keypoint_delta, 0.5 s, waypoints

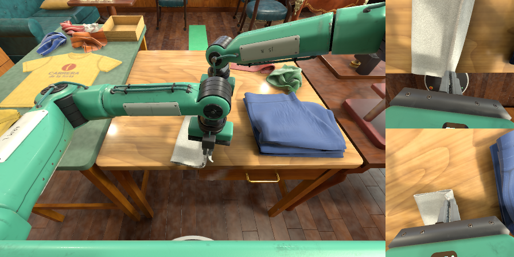R 82 458 489, 1 100 0, 98 -1 -20, 5. L 46 459 293, 0 100 0, 98 1 -18, 5. Base. Head 0 50. Camera 1296, 0 77 64, 100 0 0

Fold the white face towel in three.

R474510505496500501505500499 L477509504504501499495501501 B500500500
